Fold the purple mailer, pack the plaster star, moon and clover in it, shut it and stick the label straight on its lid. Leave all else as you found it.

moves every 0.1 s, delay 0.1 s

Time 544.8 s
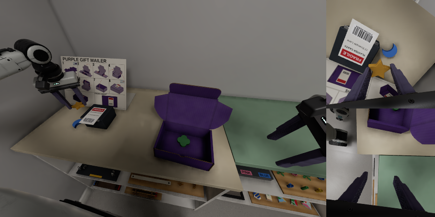C542 R587581288505598517525482595070e633532222 L395591351489598519411499454053e372537271 E515542

L556502480499508499500
L555501480499508499500
L555501480499509499500e509496515
L555501480499509499500e512493519
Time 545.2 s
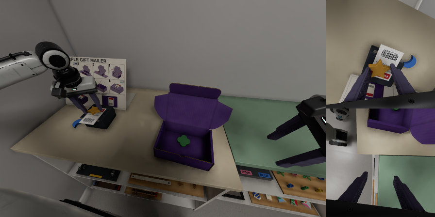C542 R587581288505598517526482595070e633532222 L420591342492598520406499466053e374537275 E515542

L555500480500509499500
L554501480500509499500
L554501480499509499500
L554501480499509499500
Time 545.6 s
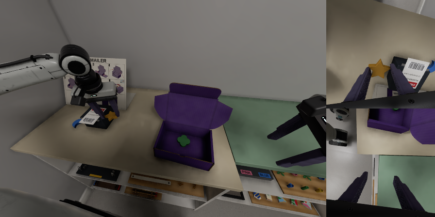C542 R587580288505598517526482595070e633532222 L444591333495598521402500479053e381534285 E515542

L554501480500508500500
L554500480500508500500
L554500481500509499500e539493528
L554501480500509499500e543492526
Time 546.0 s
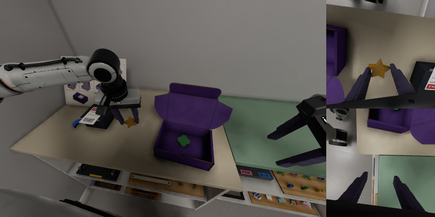C542 R587580288505598517526482595070e633532222 L468591325497598521400499492053e395533299 E515542

L554501480500509499500
L554501480499509499500
L554500480499508499500
L554500480500508500500
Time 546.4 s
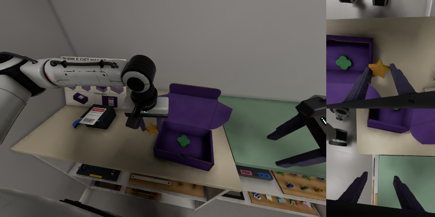C542 R587581288505598517526482595070e633532222 L492592316501598521400500506053e417531310 E515542

L554500480500509500500e555495508
L554500480500509499500e553495503
L554500480500509499500
L550500482500508499500
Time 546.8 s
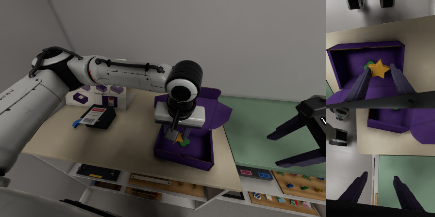C542 R587581288505598517525482595070e633532222 L516592307503598520402499518053e442529314 E515542

L531500489500505499500
L510500496
hold
L499500501500500499500
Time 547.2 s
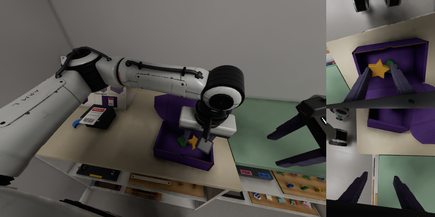C542 R587581288505598517526482595070e633532222 L530592302505598520403499526053e455529312 E515542

L500503501
L500515500
L499529500
L499535500
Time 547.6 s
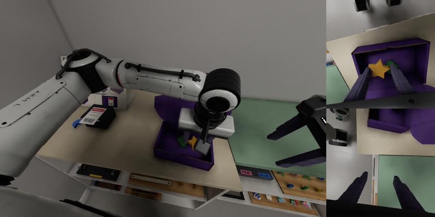C542 R587581288505598517526482595070e633532222 L530595302506598520403500526053e455531313 E515542

L500535500
L500531500
L500525500
L500519500
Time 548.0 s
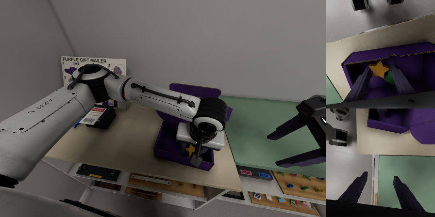C542 R587581288505598517526482595070e633532222 L530610302505598520403500526053e455539313 E515542

L500515500
L500508500e500502500
L500502500e501496500
Le500499500
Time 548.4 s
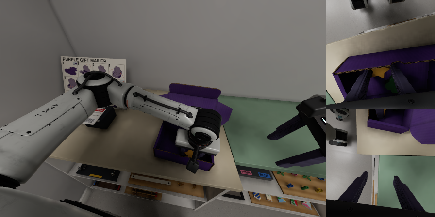C542 R587581288505598517526482595070e633532222 L530617302506598520403500526053e455542313 E515542

hold
hold
L500500500500500500513
hold
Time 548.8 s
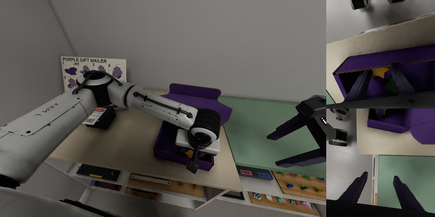C542 R587581288505598517525482595070e633532222 L530617302506598520403500526053e456542313 E515542

hold
hold
hold
hold
L500497500
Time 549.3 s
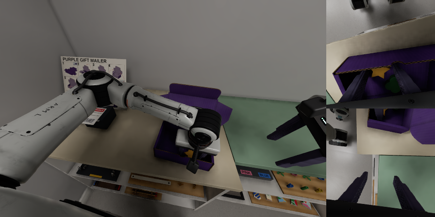C542 R587581288505598517526482595070e633532222 L530617302506598520403500526066e456542313 E515542

L500483500
L499466501
L497455501500499500500
L491453501500498500500
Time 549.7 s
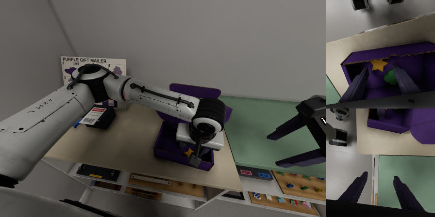C542 R587581288505598517526482595070e633532222 L529607302506598520403500526066e455538313 E515542

L475464503499494500500
L459477506498490500500e461486502
L449484508498488500500
L446486508498487500500
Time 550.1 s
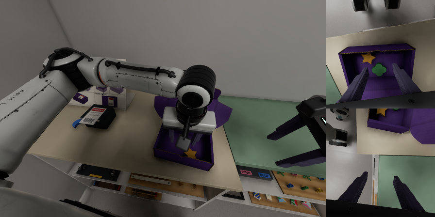C542 R587581288504598517526482595070e633532222 L516592304504598519401502515066e445529314 E515542

L445488508498487500500
L444488508498486500500
L444488508497486500500
L445487508497487500500
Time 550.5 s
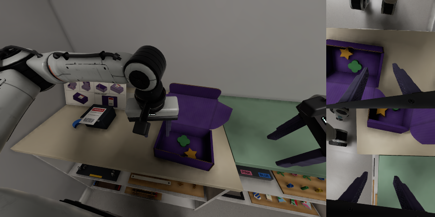C542 R587581288504598517526482595070e633532222 L492586307502599517400503495066e420528311 E515542

L445487508497487500500e447499474
L444488508498486500500e449499469
L445488508498486500500
L445487508498487500500
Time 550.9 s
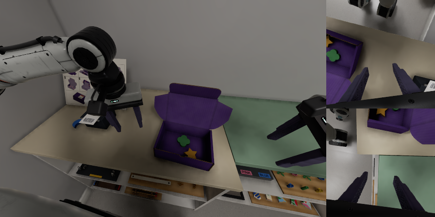C542 R587581288504598517525482595070e633532222 L468580311501599514403504474066e396528299 E515542

L445487508498487500500
L445487508497487500500
L445487508498487500500
L446489509498487500500
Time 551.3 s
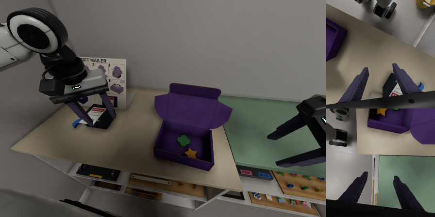C542 R587581288504598517526482595070e633532222 L443574314500600510410504456066e379531283 E515542

L448495512498486500500
L451504516498486500500
L455516521498487500500
L459525526498487500500
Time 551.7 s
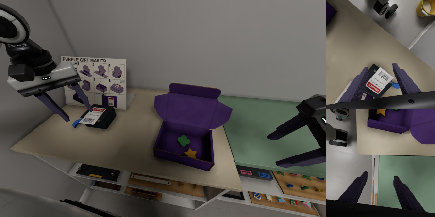C542 R587581288504598517526482595070e633532222 L421574320500600507422504438066e371535269 E515542

L460529528498487500500
L460530529498487500500
L461531529499487500500
L461531529499487500500
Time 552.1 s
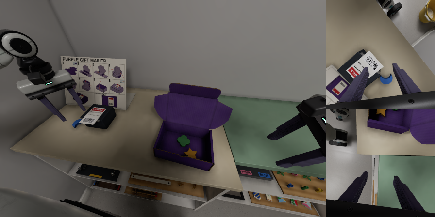C542 R587581288504598517526482595070e633532222 L403586332500600502436502423066e369537265 E515542

L461531529499487501500
L464528528499488501500
L478518518500492500500
L493507507
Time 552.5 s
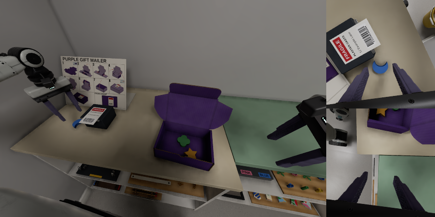C542 R587581288505598517525482595070e633532222 L386599343501600499451500413066e371539270 E515542

hold
hold
hold
hold
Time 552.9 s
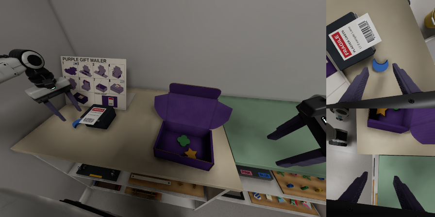C542 R587581288505598517526482595070e633532222 L386599344500600500452500412066e371539270 E515542

L499514501500501500524e499499500
L498527502500502500500e499501501
L497533503500502500500e500503502
L498530503500502500500e501504503
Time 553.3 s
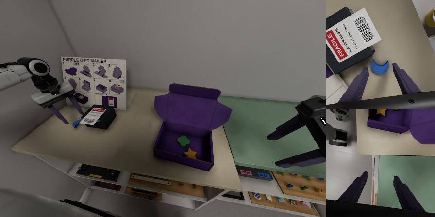C542 R587581288505598517525482595070e633532222 L385607344500600500451500413066e371539270 E515542

L499518501e500502502
hold
hold
hold
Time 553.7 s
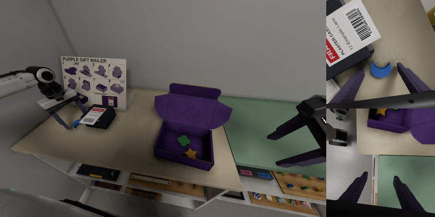C542 R587581288505598517526482595070e633532222 L385614345500600500449500414090e372540271 E515542

hold
hold
L500508500
L500516500
L500513500
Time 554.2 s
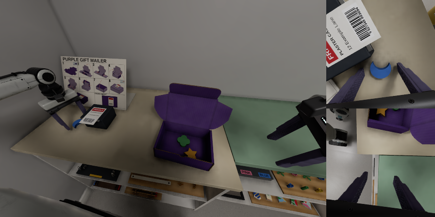C542 R587581288505598517526482595070e633532222 L385616345500600500449500414090e372540271 E515542

hold
hold
hold
L500500500500500500496
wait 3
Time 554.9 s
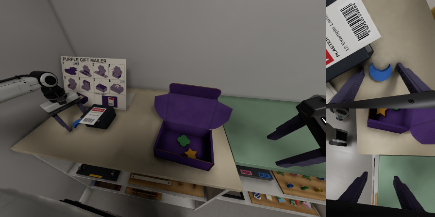C542 R587581288505598517525482595070e633532222 L385618345500600500449500414090e372541271 E515542

hold
L500500500500500500496
hold
L500500500500500500496
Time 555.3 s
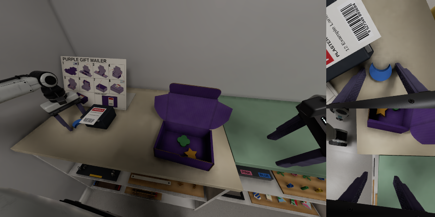C542 R587581288505598517525482595070e633532222 L385618345500600500449500414082e372541271 E515542

hold
L500500500500500500496
hold
L500500500500500500496
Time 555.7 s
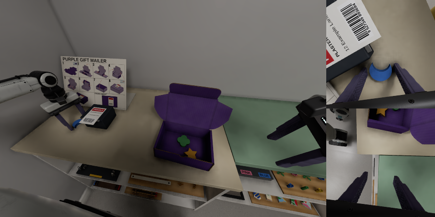C542 R587581288505598517526482595070e633532222 L385618345500600500449500414074e372541271 E515542

hold
L500500500500500500496
hold
L500500500500500500496
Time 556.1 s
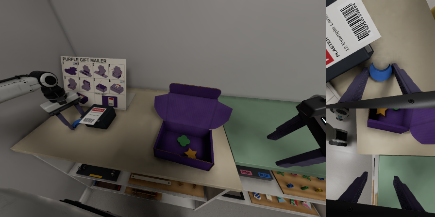C542 R587581288505598517526482595070e633532222 L385618345500600500449500414066e372541271 E515542

hold
L500500500500500500496
hold
L500500501500500500496
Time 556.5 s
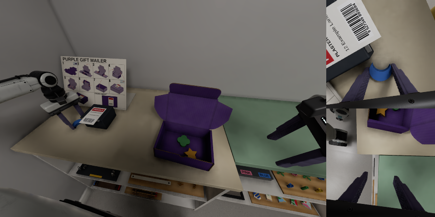C542 R587581288505598517526482595070e633532222 L385618345500600500449500414058e372541271 E515542

hold
L500500500
L500493500
L500480500
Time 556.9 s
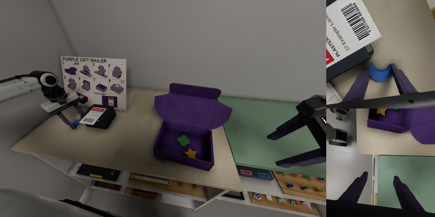C542 R587581288505598517525482595070e633532222 L385618345500600500449500414057e372541272 E515542

L500465500
L500454499
L505452498
L514459496
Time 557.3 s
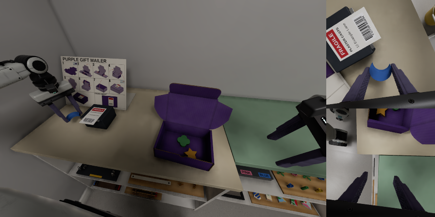C542 R587581288505598517526482595070e633532222 L385601345500600500449501414057e372539271 E515542

L527473494
L541487490
L550496487
L553500486e505497507
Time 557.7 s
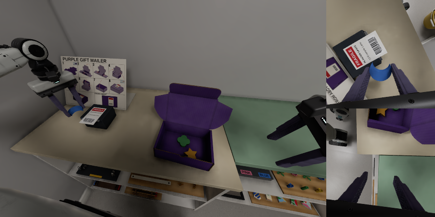C542 R587581288505598517525482595070e633532222 L399591341500600500449500414057e372538272 E515542

L554501486e507495511
L554501486
L555502486
L555501486
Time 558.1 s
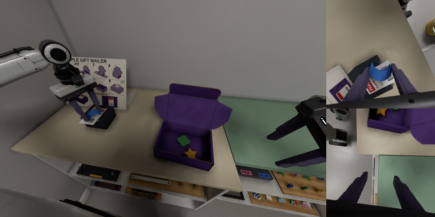C542 R587581288505598517525482595070e633532222 L423592335500600500449500414057e375537277 E515542

L554501486
L554501486e522495526
L554501486
L554500487
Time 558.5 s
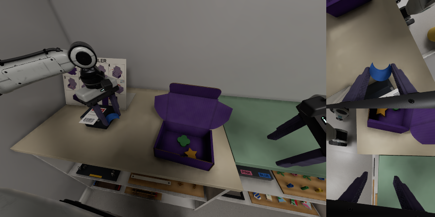C542 R587580288505598517526482595070e633531222 L447591329500600500449500414057e383535288 E515542

L554501486
L554501486
L554501486
L554501486e542494524
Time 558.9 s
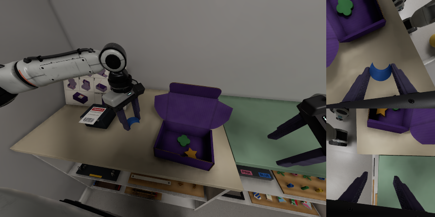C542 R587580288505598517526482595070e633532222 L471592323500600500449500414057e397533300 E515542

L554501487500499499500
L554500487
L554501486
L554501486
